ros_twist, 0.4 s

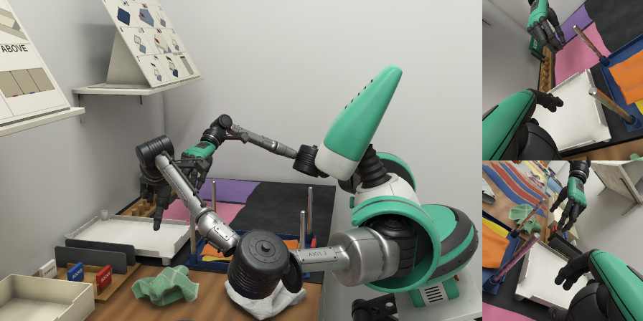R 651 -136 133, 16 28 -94, 22 92 31, 31, tips 15 24 124, 24 70 126, 6 70 126, -10 40 65, -22 39 59. L 653 134 140, 16 -3 -99, -25 96 -7, 96, tips 15 12 123, 24 -106 124, 6 -106 126, -10 -40 66, -22 -39 59. Base. Camera 219 1161 556, 21 -94 -25, -98 -22 0

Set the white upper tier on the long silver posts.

right_twist: {linear: {x: 0.019, y: 0.012, z: -0.002}, angular: {x: 0.00, y: 0.00, z: 0.00}}
right_gripper: {position: 0.031}
right_thumb: {thumb_x: 0.000, thumb_y: 0.000, thumb_z: 0.000}
right_index: {index_x: 0.000, index_y: 0.000, index_z: 0.000}
right_middle: {middle_x: 0.000, middle_y: 0.000, middle_z: 0.000}
right_ring: {ring_x: 0.000, ring_y: 0.000, ring_z: 0.000}
right_little: {little_x: 0.000, little_y: 0.000, little_z: 0.000}
left_twist: {linear: {x: 0.013, y: -0.004, z: 0.000}, angular: {x: 0.00, y: 0.00, z: 0.00}}
left_gripper: {position: 0.085}
left_thumb: {thumb_x: 0.000, thumb_y: -0.029, thumb_z: 0.007}
left_index: {index_x: -0.001, index_y: 0.019, index_z: 0.006}
left_middle: {middle_x: 0.000, middle_y: 0.013, middle_z: 0.000}
left_ring: {ring_x: 0.000, ring_y: -0.002, ring_z: -0.004}
left_little: {little_x: 0.001, little_y: 0.000, little_z: -0.002}
cmd_vel: {linear: {x: 0.000, y: 0.000}, angular: {z: 0.000}}
